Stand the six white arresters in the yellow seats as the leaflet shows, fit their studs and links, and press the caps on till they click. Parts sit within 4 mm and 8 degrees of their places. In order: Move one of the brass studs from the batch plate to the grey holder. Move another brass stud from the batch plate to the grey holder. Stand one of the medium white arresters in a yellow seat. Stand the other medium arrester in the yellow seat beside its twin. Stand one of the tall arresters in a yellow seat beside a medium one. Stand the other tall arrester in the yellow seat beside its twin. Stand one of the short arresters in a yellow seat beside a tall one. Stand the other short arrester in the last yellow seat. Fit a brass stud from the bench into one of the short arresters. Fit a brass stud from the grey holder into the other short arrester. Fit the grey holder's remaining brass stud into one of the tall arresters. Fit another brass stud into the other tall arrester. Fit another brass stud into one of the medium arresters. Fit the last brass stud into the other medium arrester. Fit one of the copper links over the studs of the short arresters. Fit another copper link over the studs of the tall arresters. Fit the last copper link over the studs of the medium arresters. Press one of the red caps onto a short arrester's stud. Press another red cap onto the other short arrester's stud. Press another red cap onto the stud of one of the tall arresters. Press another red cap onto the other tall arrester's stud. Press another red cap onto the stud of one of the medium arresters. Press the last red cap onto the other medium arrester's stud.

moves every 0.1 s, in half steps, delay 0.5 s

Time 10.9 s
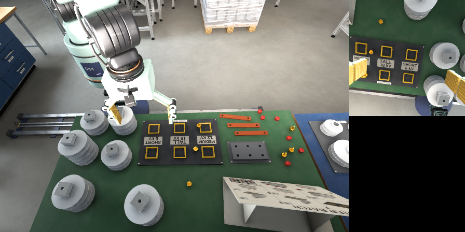C556 R467630338500600500400500500176e414473415

hold
B500503502
B500511507
B500522515
B500534522
B500544529
B502552534
B504558538
B505563541
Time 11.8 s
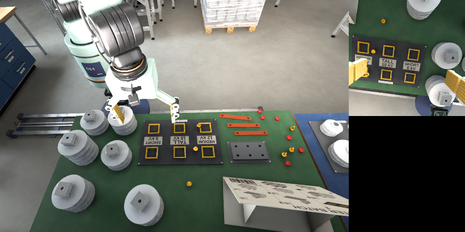C556 R471630339501600500400501499176e416473416

B506565543
B509565543
B511563542
B512559539
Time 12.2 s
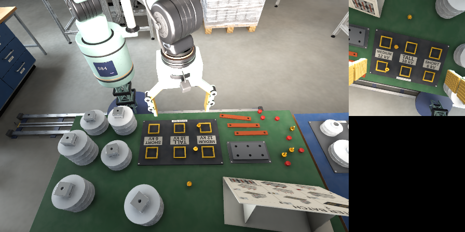C556 R505630350500600500400500490176e440473421

B512552536
B512544530
B510535524
B508525517
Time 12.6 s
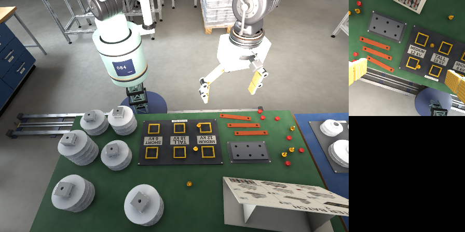C556 R551630368499600500402499478176e478473430

B505513510
hold
hold
hold
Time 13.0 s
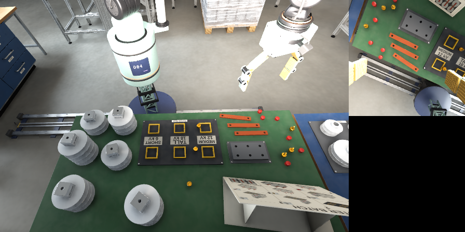C556 R586630383499600499405499468176e509473439

hold
hold
hold
hold
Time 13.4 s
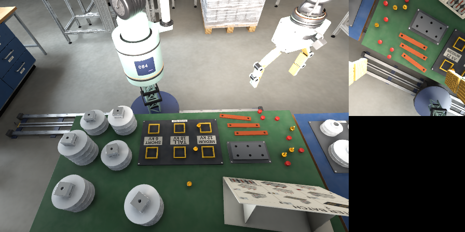C556 R594630387499600500406499466176e519473442

R477518497500504500460
R452538494500506500460
R430556491500508500460
R423560493500510500460
R416564492500512500460
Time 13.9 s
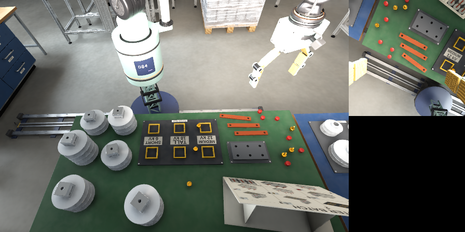C556 R594630387500600500406500466176e518473442

R414566490500512500460
R414566490500512500460
R414566490498510502460
R414564490498510502460
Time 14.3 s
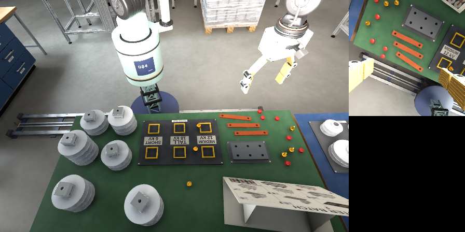C556 R584638386500600500404500470146e516473439

R416566490498512502460
R416566490500512502467
R414566490500510502500
R414566490498510502500
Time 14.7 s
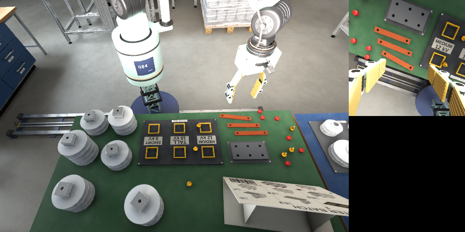C556 R566652384501600500402501479097e512474433

R416566492498512502500
R421564493498512502500
R426560492498510502500
R441552495498508502500
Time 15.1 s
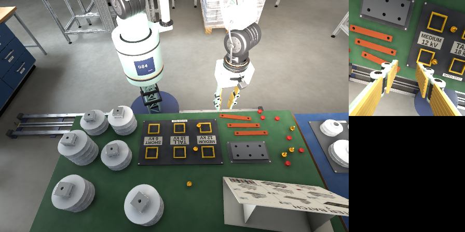C556 R548666382501600500401501487043e509477424

R458544495500506502500
R475532497500504502500
R485520499
R494510501498502502500
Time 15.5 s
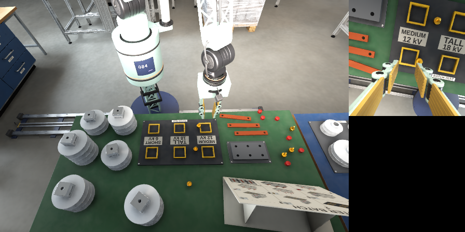C556 R531680380501600500400501495043e506484413

hold
hold
hold
R502530500
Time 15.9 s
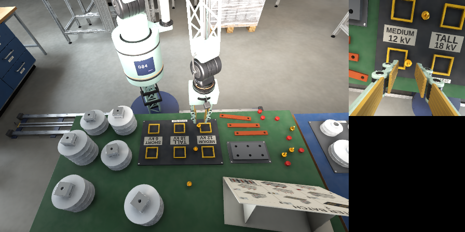C556 R523689379501600501400501499043e504490404

R502560500
R502568500
R500548500
R498522500
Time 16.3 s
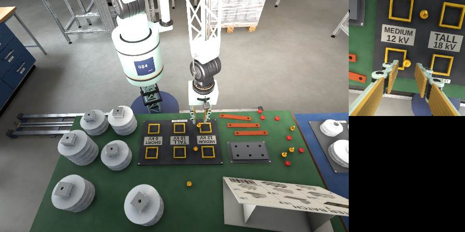C556 R522689379500600500400500500043e505491404

hold
R500498500
hold
R500502500500500500460
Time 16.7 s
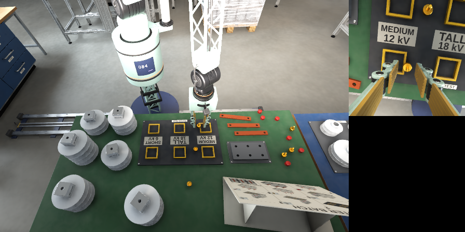C556 R523700379499600500400499499043e509499399

R500500500500500500460
R500500500500500500460
hold
hold
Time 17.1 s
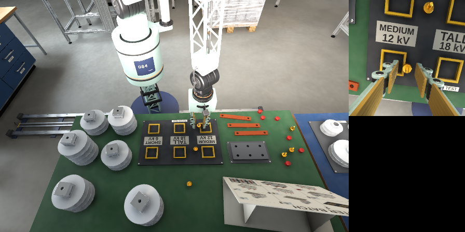C556 R523702379500600500400500499043e510501397

hold
R500494500
R502470498
R507440494
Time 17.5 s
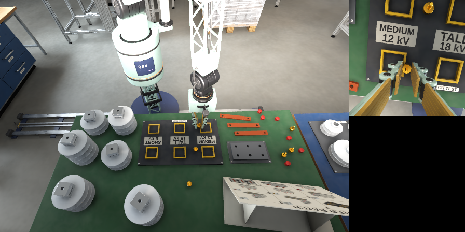C556 R522702379500600500400500499021e510501397

R527422484
R548424469
R570444454
R583466442
R592488436
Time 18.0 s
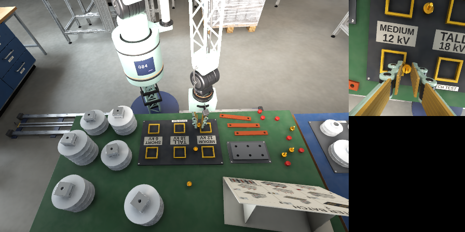C556 R523700379500600500400500499021e509499398

R595498438
R591502439
R587504442
R579506448
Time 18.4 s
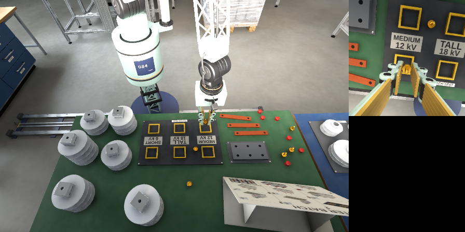C556 R531685373499600500400499500021e507490406

R566508457
R551510464
R539512473
R525512484
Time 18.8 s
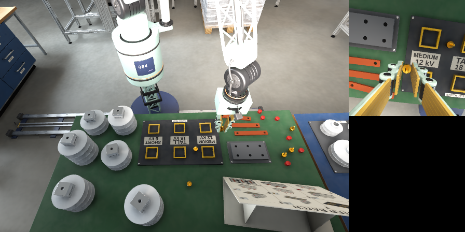C556 R550683361498600502400498500021e514496405

R515510493
hold
hold
hold
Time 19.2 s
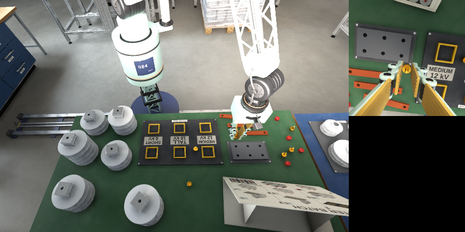C556 R564684351498600501400498500021e520504403

hold
R500526498
R500548498
R500560498
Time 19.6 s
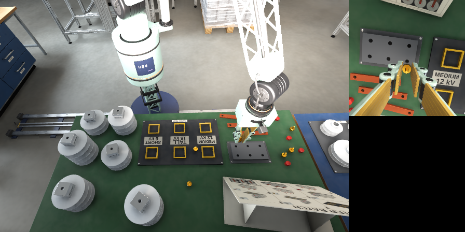C556 R568686349499600500400499499021e522507402

R500548500
R500538500
R500532500
R500524502
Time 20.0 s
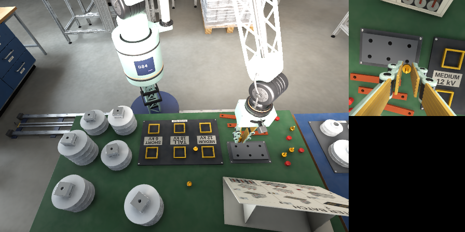C556 R568687349500600500400500499021e522508401

R500518500
R500508500
hold
hold
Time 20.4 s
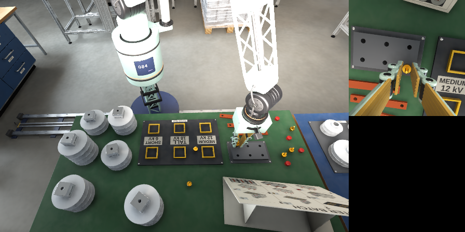C556 R568699349499600500400499499021e525516398

R500500500500500500521
hold
hold
hold
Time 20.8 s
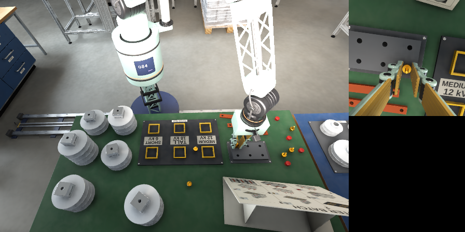C556 R568702349500600500400500499021e526519397

hold
hold
R500484500
R500452500
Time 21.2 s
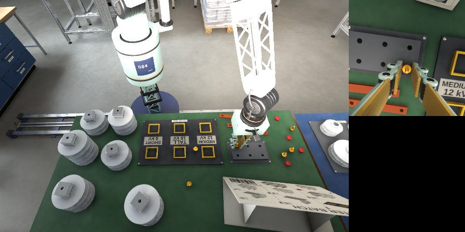C556 R568702349500600500400500499030e526518397

R483424498
R454416496
R421434493
R398460492
R385486491
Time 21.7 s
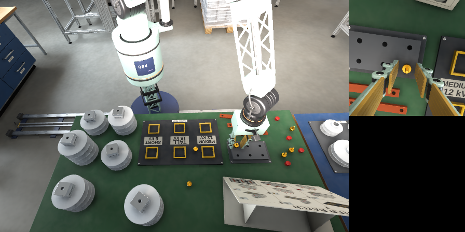C556 R568702349500600500400500499042e526518397

R381504490
R383508489
R387512490
R400514492
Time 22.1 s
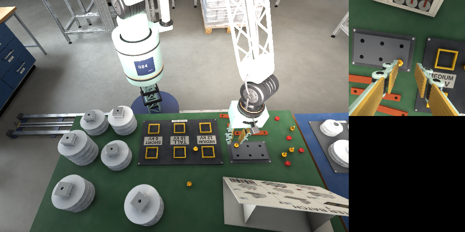C556 R560686348501600499400501499042e517504400

R419514494
R441516495
R465516498
R483512498
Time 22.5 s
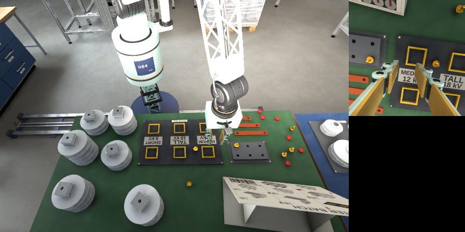C556 R536685346501600499400501499042e503498396

hold
hold
hold
R500532500
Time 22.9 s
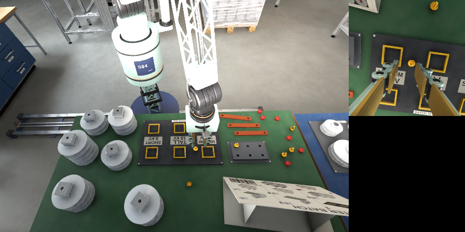C556 R518688345501600500400501499042e493497390

R500560500
R502570500
R500548500
R500524502
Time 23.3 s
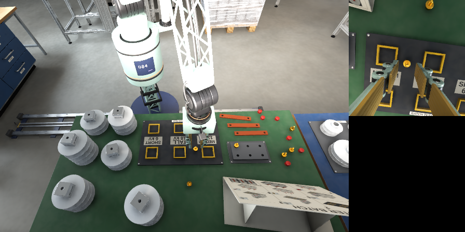C556 R516689344500600500400500499042e492498389

hold
hold
hold
R500500500500500500460
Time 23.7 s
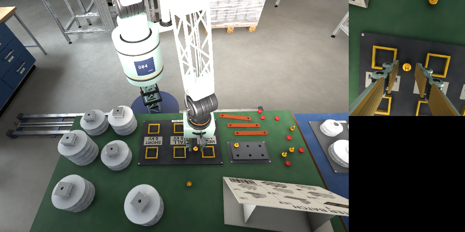C556 R516699344500600501400500499042e495506385

R498500500500500500460
R500500500500500500460
R500500500
R500500500500500500468
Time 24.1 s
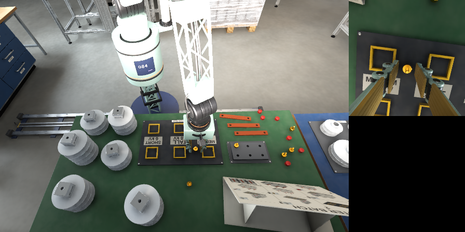C556 R516702344500600500400500499042e496508383

hold
R502496500
R512472497
R528448496
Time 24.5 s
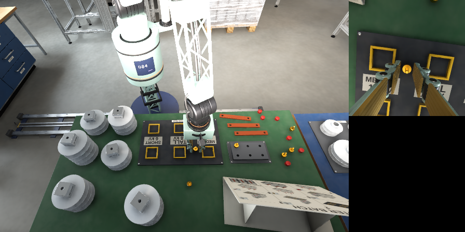C556 R516702344500600500400500499025e496508383

R559444491
R591456486
R611470483
R615474483
R613480481
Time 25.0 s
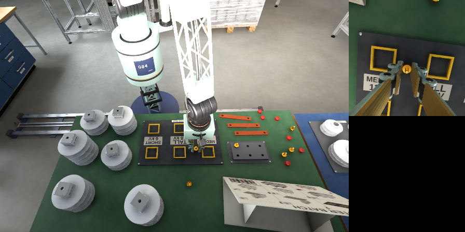C556 R517700344500600500400500499021e495506384

R609482482
R597484485
R583488488
R567496489
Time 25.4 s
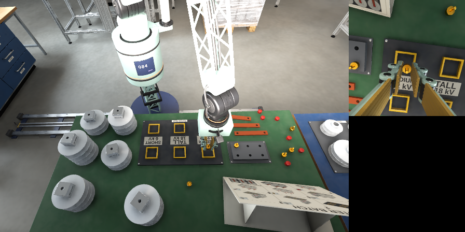C556 R533690342499600500400499500021e503503391

R554502492
R534506495
R518508498
hold
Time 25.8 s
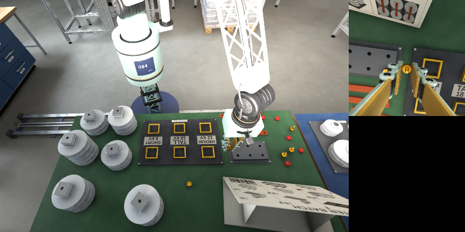C556 R556686338498600501400498499021e514508395

hold
hold
hold
R502526500
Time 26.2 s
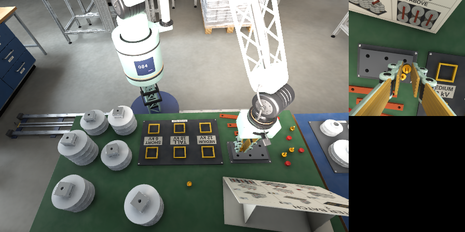C556 R567686336499600500400499499021e519512396

R502548500
R502558500
R500546500
R500538500
